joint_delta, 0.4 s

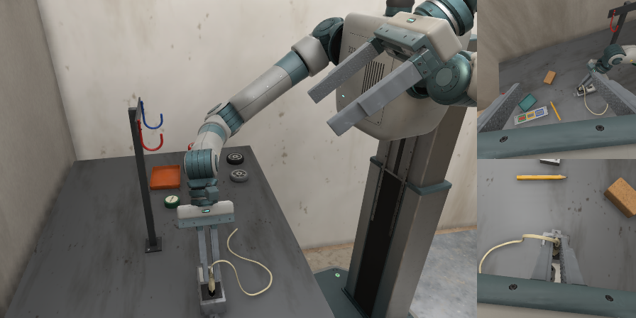R joints 56 6 -70 82 -119 69 -14, 614 173 896, 9 49 -86, 99 -17 1, 12. L joints 11 102 26 141 -85 64 40, 466 339 1346, 72 -24 -66, -34 -94 -3, 128. Torso joints 806. Camera 759 756 1528, -30 -82 -48, -94 35 0

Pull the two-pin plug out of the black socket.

R509502504510507512507488 L499500500499500500500500
